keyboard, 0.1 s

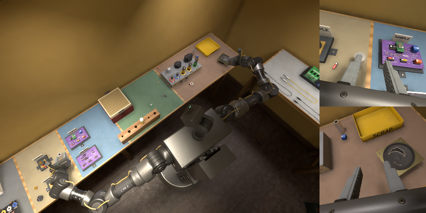R 602 1136 992, -36 65 67, 88 0 47, 41. L -670 1162 164, -44 57 69, 84 -1 55, 42. Base. Camera 1279, 0 91 42, 100 -1 0

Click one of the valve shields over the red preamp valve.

L> a6 f3 s3
